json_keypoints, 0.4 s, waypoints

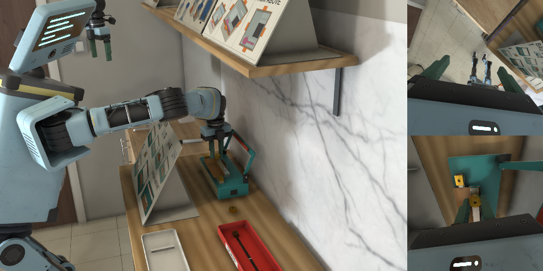R 629 -295 93, 0 1 -100, 95 -30 -1, 25. L 451 192 455, 0 0 -100, 0 -100 0, 110. Base. Camera -401 -1426 799, 60 70 -38, 74 -67 -5
{"right": {"points": [629.7, -295.4, 213.3, 607.8, -288.0, 93.4, 650.7, -301.4, 93.2]}, "left": {"points": [450.8, 192.5, 574.5, 450.8, 127.5, 454.6, 450.8, 257.5, 454.5]}, "base": [0.0, 0.0, 0.000]}

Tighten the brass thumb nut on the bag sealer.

{"right": {"points": [630.9, -295.4, 213.1, 622.7, -287.1, 93.3, 636.2, -302.2, 93.0]}, "left": {"points": [451.0, 192.4, 574.9, 451.0, 127.4, 454.9, 451.1, 257.4, 454.9]}, "base": [-0.1, 0.0, 0.000]}
